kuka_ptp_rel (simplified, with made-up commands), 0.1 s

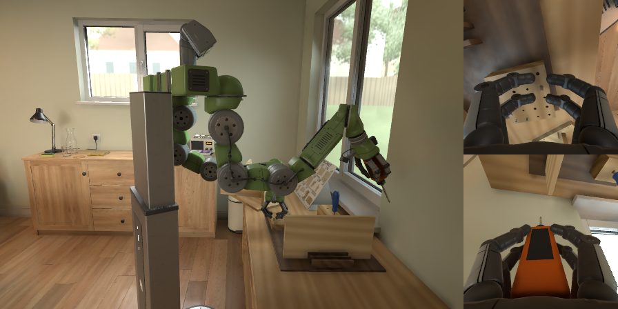R joints 25 8 64 69 56 -138 -40, 588 -420 1102, 53 -19 -83, 34 94 1, 29, tips 19 -22 145, 18 23 144, -18 26 146, -18 -25 146. L joints -30 -11 63 46 40 -121 27, 463 -13 795, 3 2 -100, -71 70 0, 15, tips 18 15 130, 18 -16 131, -18 -16 131, -18 16 130. Torso joints 690. Base. Camera -334 -966 1362, 49 85 -20, 87 -50 1

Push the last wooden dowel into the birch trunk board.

R: GRIP(14.2)
L: PTP_REL {A1 0.05, A2 0.05, A3 -0.35, A4 -0.04, A5 -0.27, A6 0.44, A7 -0.02}
L: GRIP(15.2)
